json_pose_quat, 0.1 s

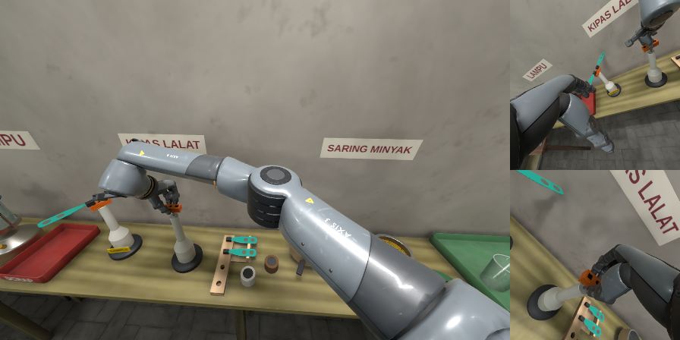R 637 143 292, 1 -16 -99, 97 -23 5, 16, tips 16 31 123, 25 64 124, 6 63 124, -14 43 56. L 406 430 454, 0 0 -100, -100 0 0, 96, tips 17 13 122, 29 -106 123, 6 -107 125, -18 -107 121. Base. Camera 137 -24 697, 83 -23 -51, -26 -96 0
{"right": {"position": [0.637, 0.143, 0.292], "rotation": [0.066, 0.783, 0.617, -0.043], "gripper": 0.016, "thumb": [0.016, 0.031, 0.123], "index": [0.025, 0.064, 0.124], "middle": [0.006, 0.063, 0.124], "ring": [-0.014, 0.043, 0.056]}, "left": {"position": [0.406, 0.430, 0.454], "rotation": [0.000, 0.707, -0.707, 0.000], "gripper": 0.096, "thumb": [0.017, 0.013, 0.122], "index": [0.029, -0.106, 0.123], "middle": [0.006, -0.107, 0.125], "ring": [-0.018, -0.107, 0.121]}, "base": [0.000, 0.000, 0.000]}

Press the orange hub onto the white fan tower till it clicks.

{"right": {"rotation": [0.066, 0.783, 0.618, -0.043], "gripper": 0.001, "thumb": [0.019, 0.050, 0.117], "index": [0.024, 0.054, 0.121], "middle": [0.006, 0.054, 0.120], "ring": [-0.013, 0.043, 0.056]}, "left": {"position": [0.406, 0.430, 0.453]}}
